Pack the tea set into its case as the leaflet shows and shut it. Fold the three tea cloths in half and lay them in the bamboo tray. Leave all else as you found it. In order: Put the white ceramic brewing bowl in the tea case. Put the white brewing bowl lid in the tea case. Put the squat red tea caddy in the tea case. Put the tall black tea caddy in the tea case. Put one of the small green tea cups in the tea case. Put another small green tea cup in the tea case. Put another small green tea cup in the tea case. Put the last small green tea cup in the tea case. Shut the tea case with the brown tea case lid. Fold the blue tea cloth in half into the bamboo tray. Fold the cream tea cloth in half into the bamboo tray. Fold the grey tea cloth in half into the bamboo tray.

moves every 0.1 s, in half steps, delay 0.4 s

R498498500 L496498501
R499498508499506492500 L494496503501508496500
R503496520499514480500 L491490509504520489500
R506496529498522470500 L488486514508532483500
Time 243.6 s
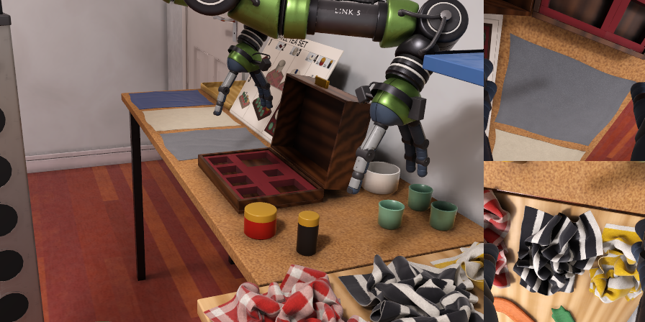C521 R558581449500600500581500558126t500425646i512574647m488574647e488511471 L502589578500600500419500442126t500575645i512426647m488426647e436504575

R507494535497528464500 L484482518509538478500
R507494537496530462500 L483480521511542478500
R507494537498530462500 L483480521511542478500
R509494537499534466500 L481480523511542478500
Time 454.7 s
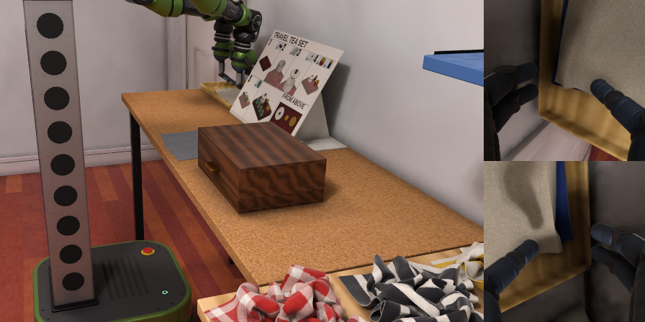C521 R515607712545586524581449529050t500466646i512533647m488533647e463515636 L499607753550586512420551468051t500535645i512467647m488467647e416528706

R412462452500500502500 L412462452498502502500
R404470439499500504500 L402470439
R400480426497500507500 L400482426499500506500
R404490409497500507500 L404490411497500508500
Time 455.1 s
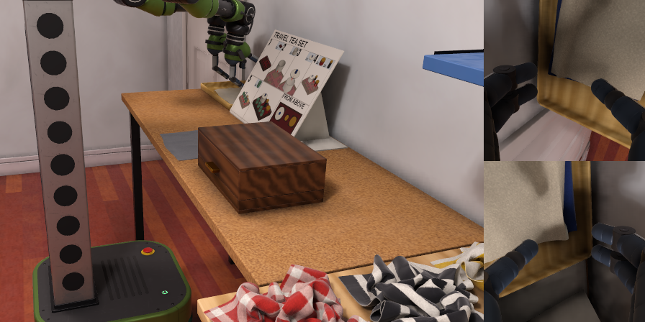C521 R508600709545586525581449529051t500466646i512534647m488534647e457520628 L493600750550586512420551468051t500535645i512466647m488466647e409530702

R414496395497500508500 L414496397497500508500
R426498383497500508500 L429498385497500508500
R440500377497500508500 L440498377497500508500
R453500371495500509500 L451498372495500509500
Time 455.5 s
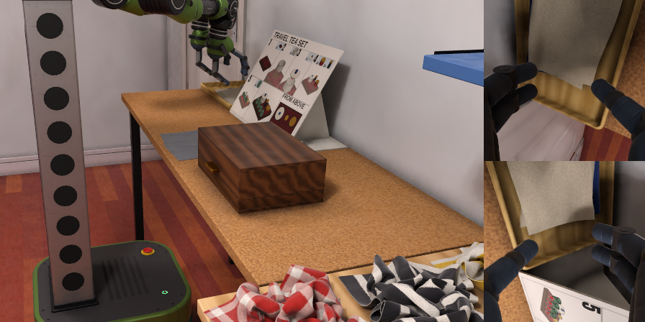C521 R493596699543587524582451529051t500466646i512534647m488534647e448527616 L478596741548587512419549468051t500535645i512466647m488466647e396531693

R465500368495498509500 L461498368495502509500
R476500364496498511500 L474500366495502509500
R486502363496500511500 L486502365496502511500
R496504363497500508500 L496504363495500509500
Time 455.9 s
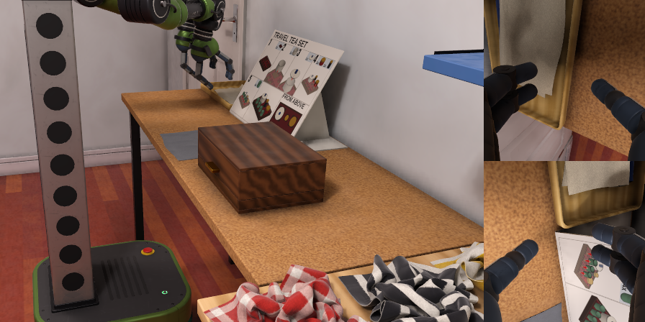C521 R483596683540589523584455530051t500466646i512534647m488534647e439530598 L468596725545589511417546467052t500535645i512466647m488466647e381529686

R506506364497500508500 L504506362495500509500
R513508365495500509500 L512508361495500509500
R517508364495500509500 L516510362495502509500
R519512364495500507500 L522512361495502509500
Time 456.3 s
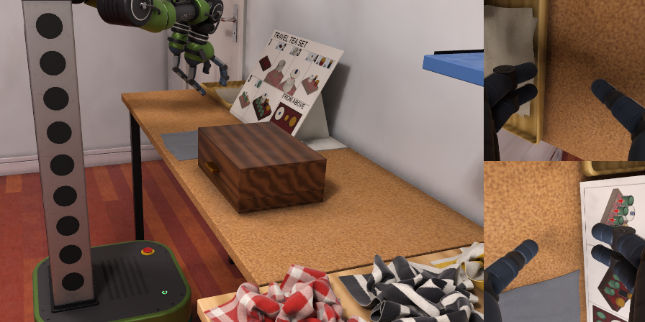C521 R479596662535591521586460531051t500466646i512534647m488534647e431530582 L463596704540591509415541467052t500535645i512466647m488466647e372527689

R521514366495500507500 L523514363495502509500
R521516366495500509500 L524514363493500509500
R523516365495500509500 L526516363494500511500
R521520366494500511500 L527520365492500513500
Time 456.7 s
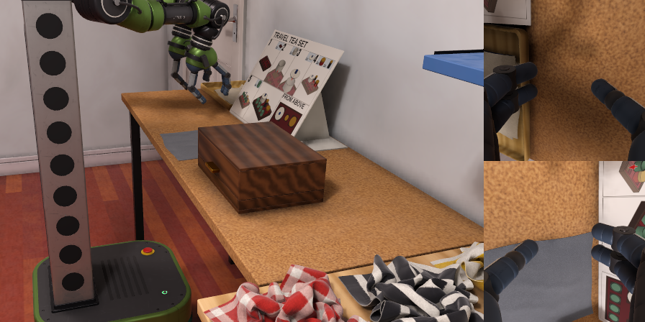C521 R481597638529594520588466532051t500466646i512534647m488534647e420528574 L465597680535593507413535466052t500535645i512466647m488466647e375528697

R523524369492500513500 L529522368492500515500
R522528375492500515500 L528526375492500515500
R521532384492500515500 L528530385492502515500
R519536396492500517500 L523534398492502517500
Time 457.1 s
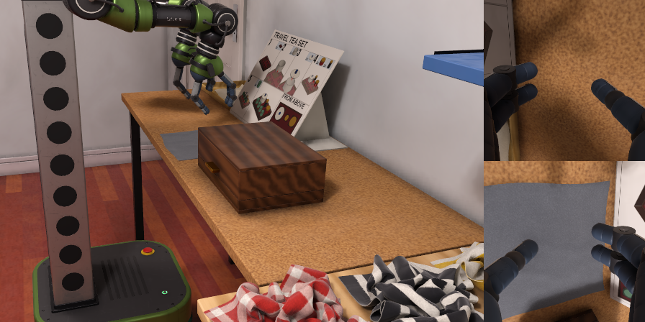C521 R484599619525595518589470533051t500466646i512534647m488534647e410526578 L468599661531595506411531465052t500535645i512466647m488466647e388530698

R517540409490500518500 L519538410492502517500
R513544425491500520500 L514544427491500520500
R510548444489500522500 L508548444489500522500
R507548463489500522500 L505548463491500522500
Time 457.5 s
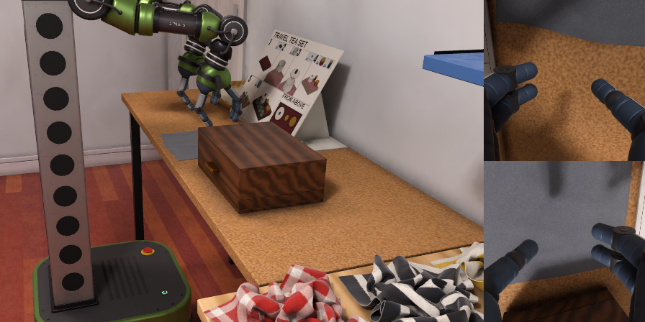C521 R488604597517597515592479534051t500466646i512534647m488534647e410527588 L473604639522598502409521465052t500535645i512466647m488466647e403531690

R503544479491500520500 L503544479493500519500
R501538490494500513500 L501536492494500515500
R499530496495500509500 L498528498
R498520498 L496520501
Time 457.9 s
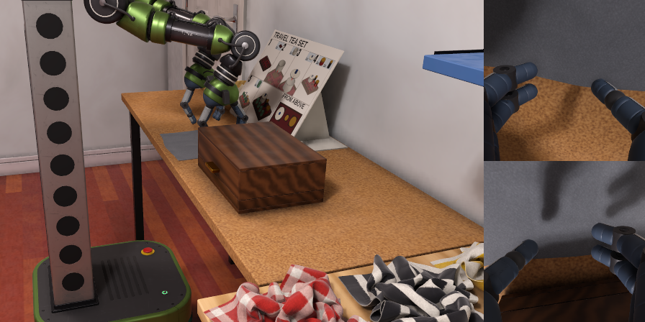C521 R490611586507599512593489535051t500466646i512534647m488534647e420529592 L475611628513599498407511464052t500535645i512466647m488466647e416528681

hold
hold
Rt500499500
hold
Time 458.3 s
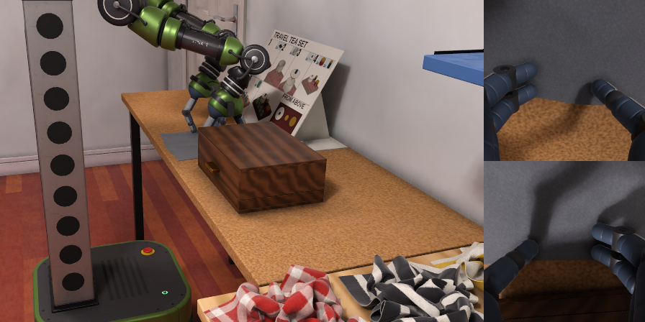C521 R491618583499600508594499535051t500466646i512534647m488534647e427530591 L476617625503600495407501464052t500535645i512466647m488466647e424525677

hold
Rt500505500i500495500m500495501 Lt500495500i500505500m500505500
hold
Ri500494500 Li500505500
Rt500505500i500494500m500499500 Lt500495500i500505500
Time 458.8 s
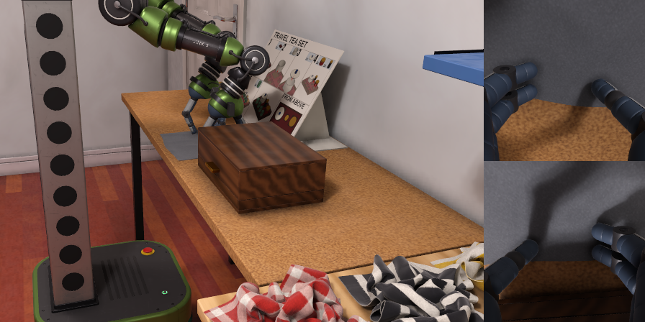C521 R491618583498600507594499535051t500466646i512534647m488534646e428530591 L476618625503600494407501464052t500535645i512466647m488466646e425525676

Rt500506500i500494500 Lt500495500i500505500
Ri500494500 Lt500495500i500505500m500500501
Rt500506499i500494499m500500501 Lt500495500i500505500
Rt500506499i500494499 Lt500495500i500505500
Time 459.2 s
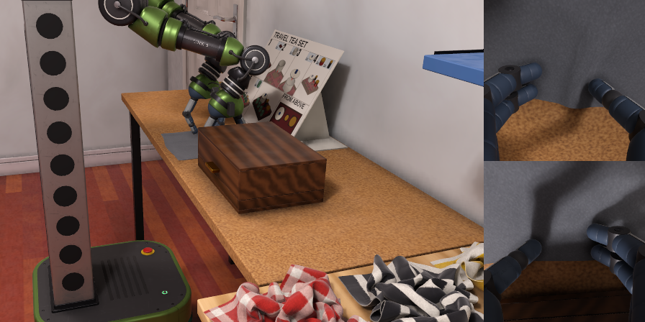C521 R491618583498600507594499535045t500469646i512529647m488533647e428530591 L476618625503600494407501464046t500532645i512471647m488467646e425525676

Rt500506500i500495500 Lt500495500i500505500
Rt500505500i500496500 Lt500495500i500505500
Rt500505500i500496500m500501500 Lt500495500i500505500
Rt500506500i500495500 Lt500494500i500505500
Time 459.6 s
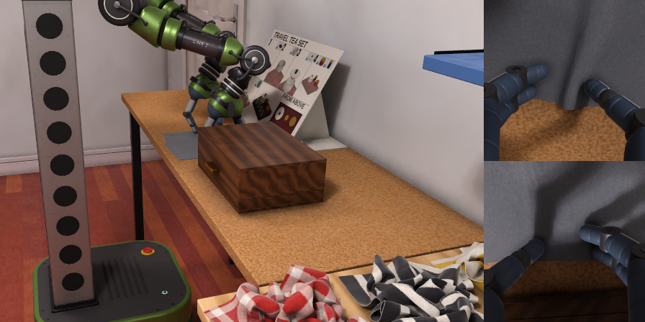C521 R490618583498600507594500535040t500472646i512523647m488535646e428530591 L476618625503600494407501464039t500528646i512476647m488466646e425525676

Lt500494500i500505500
Rt500506499i500495500 Lt500494500i500505500
Rt500501499i500495500 Lt500499499i500505500m500501500
Ri500495500m500500501 Li500505500m500501500
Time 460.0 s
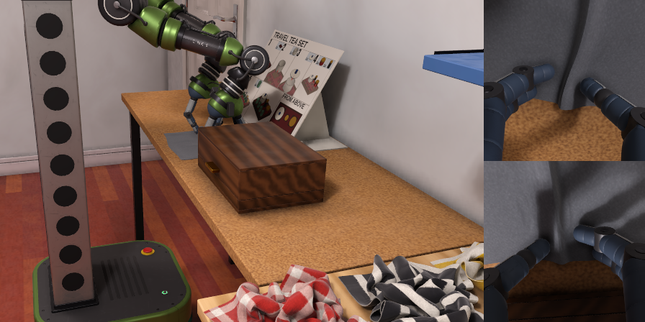C521 R490618583498600507594499535032t500477646i512517646m488535646e428530591 L476618625503600494407501464033t500524646i512482647m488466647e425525676

Ri500495500 Li500505500
Ri500495500m500501501 Li500505500
Rt500500501i500495500 Li500505500
Ri500495500 Li500505500
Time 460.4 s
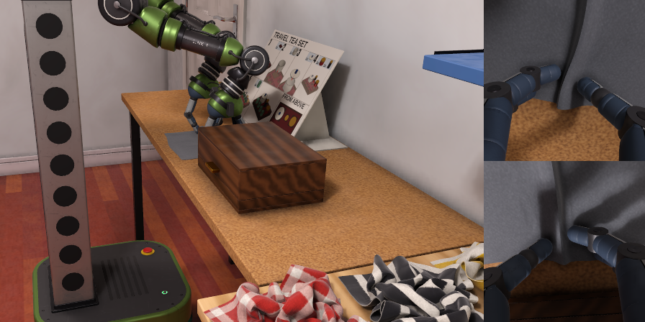C521 R490618583498600507594500535027t500480646i512512647m488536646e428530591 L475618625503600494407501464028t500521646i512488647m488465647e425525676

Ri500495500 Li500506500
Rt500505498i500496498m500496500 Li500501499m500501500
Rt500516493i500489494m500487498 Lt500489496i500508496m500509499
Rt500526488i500483490m500478496 Lt500478491i500515491m500518496
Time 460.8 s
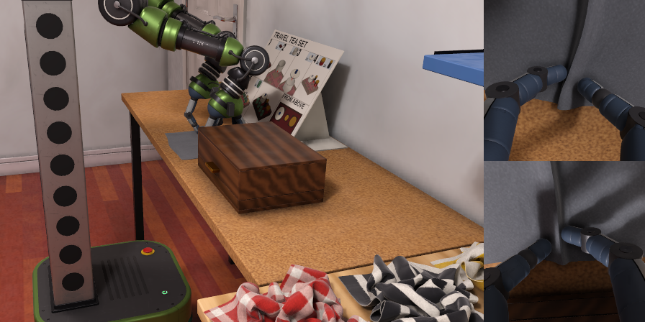C521 R490618583498600507594499535025t500479646i512505647m488535646e428530591 L476618625503600494407501464024t500522645i512494647m488466646e425525676

Rt500523488i500483490m500477495 Lt500474487i500519489m500524494
Rt500518491m500480496 Lt500479490i500518490m500520495
R496500501t500514494i500482491m500488497 L498498500t500480490i500520490m500512497
R500500502 L500498502i500521489
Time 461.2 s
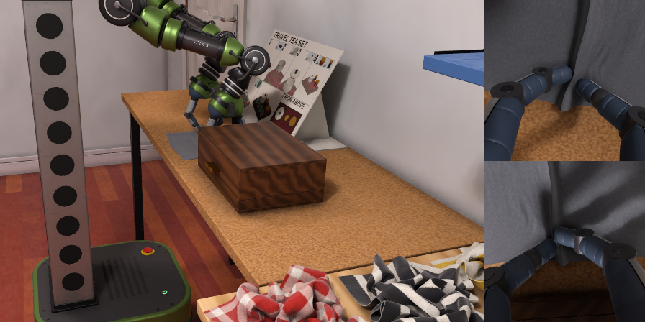C521 R491618583498600507594499535011t500488642i512498644m488532645e428531591 L476618625503600494407501464015t500516643i512500645m488467646e425525676

R505500503t500514493m500495499 L505500503t500484492i500523488m500504500
R505502503t500515492i500481489 L507500505t500485493
R507502503m500495499 L507500505t500484492m500503499
R507502503t500516492 L507502505500500500500m500504499
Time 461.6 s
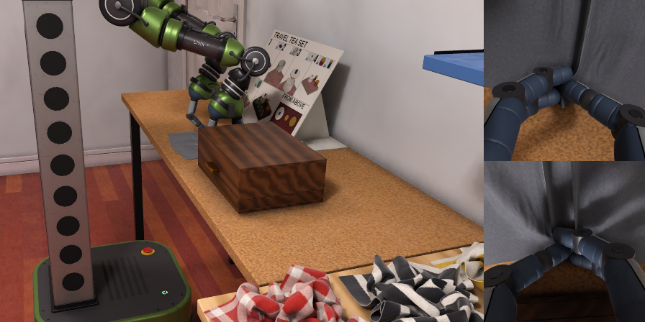C521 R491619583498600507594500535000t500497639i512498644m488512642e428531591 L476619625503600494407501464000t500506640i512499646m488489641e425525676

R507502505 L507502505t500483491
R507500505t500516491 L509502505
R509502505m500495498 L509502505m500504498
R509502505 L509502505i500523486m500505498
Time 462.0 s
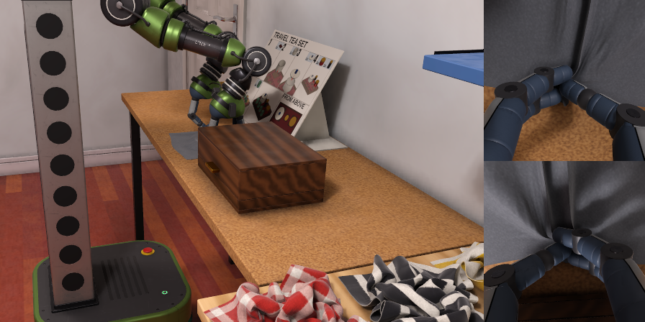C521 R491619583497600507594500535000t500498640i512498645m488509641e429531591 L477618625503600494407500464000t500505640i512499647m488491641e426524676

R509500505 L509502505t500483491
R509500505 L507502505
R509500505 L507502505
R509502505 L507502507
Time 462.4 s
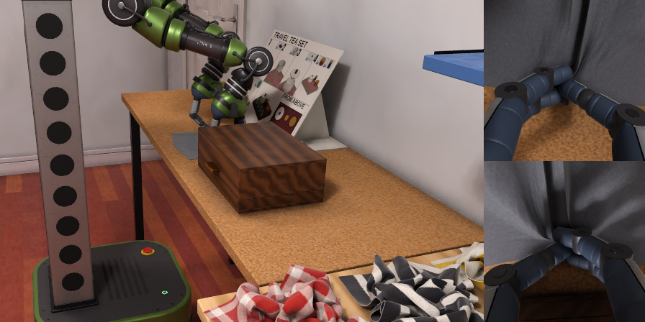C521 R492619584497600507594500535000t500498640i512498645m488509642e431531591 L478618626503600494407500464000t500504640i512498647m488491642e427524676

R509502505 L507502507
R511500504 L507502505
R511500504 L507502505t500483490
R511500504 L509502505
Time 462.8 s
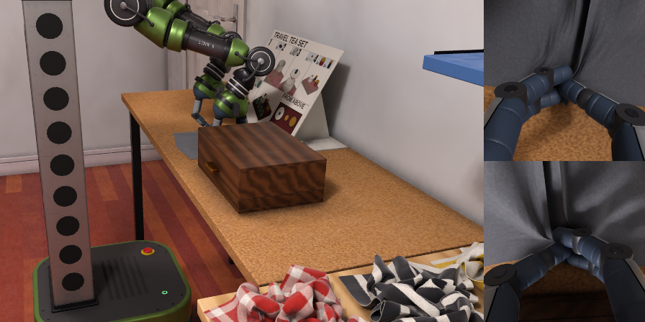C521 R493619584497600507594500535000t500498640i512498645m488509642e432531591 L479618626502600494407500464000t500504641i512498647m488491642e428524675

hold
hold
L503502504
hold
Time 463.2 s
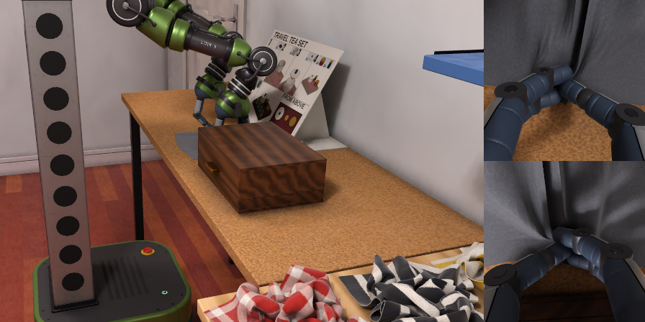C521 R495619585497600507594500535000t500498640i512498645m488509642e433531591 L480618627502600494407500464000t500504641i512498647m488491642e429523675

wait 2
R500492502501500496500 L500494502502500498500
R498484500503500493500 L498486502503500493500
R496476501503500492500 L494476501503500492500
R492470499503500490500t500515491 L492470499504500489500
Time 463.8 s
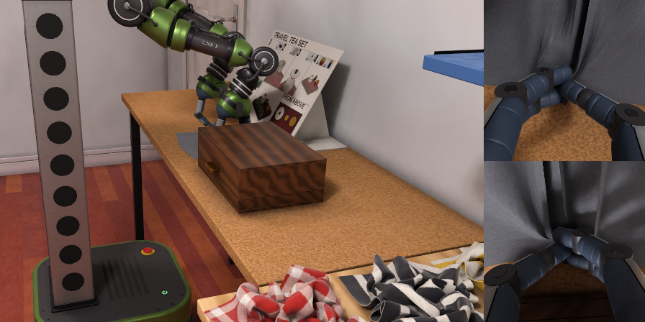C521 R495619585497600507594500535000t500498640i512498645m488509642e434531591 L481618627502600494407500464000t500504641i512498647m488491642e430523675

R492466499503500490500 L490468499504500489500
R492468499504500489500 L492468497503500490500
R496478499t500494506i500502502m500505505 L494478499
R496488501 L498486500501500496500
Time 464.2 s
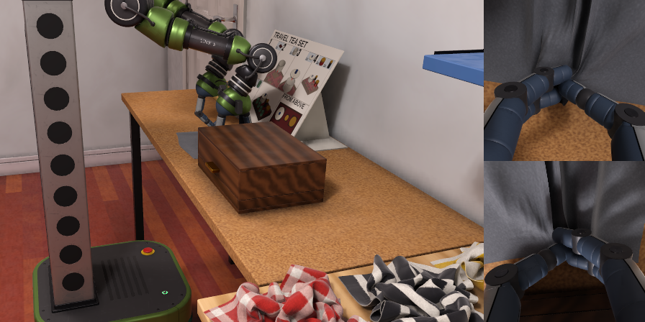C521 R496616585500600508594497535000t500500640i512498645m488508641e431531591 L481616627505600495407503464000t500504641i512498647m488491642e427524676

Ri500506501m500503504
Rm500498501
Rm500496501
Rm500496500
